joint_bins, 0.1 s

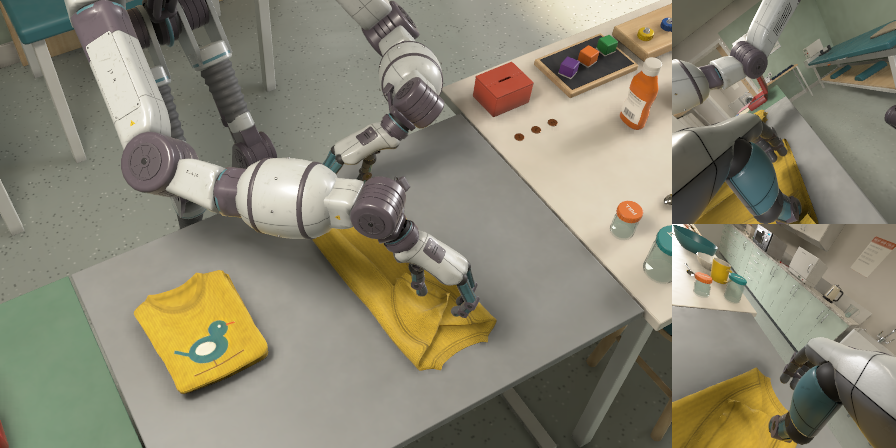R joints 92 11 -55 63 46 -62 10, 964 68 116, 5 3 -100, 86 51 6, 55, tips 21 20 153, 30 96 155, 6 96 154. L joints 46 33 -20 111 84 -85 -55, 569 103 38, -2 -25 -97, 5 97 -25, 70, tips 21 -13 153, 30 -103 155, 6 -104 155. Torso joints 419. Base. Camera 1600 -558 1432, -53 33 -78, 53 85 -1

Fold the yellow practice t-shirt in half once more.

127 129 129 130 122 125 138 118 128 128 128 128 128 128 128 128 128 128 128 128 128 128 128 128 152 128 128 128 128 128 128 128 128 128 128 128 128 128
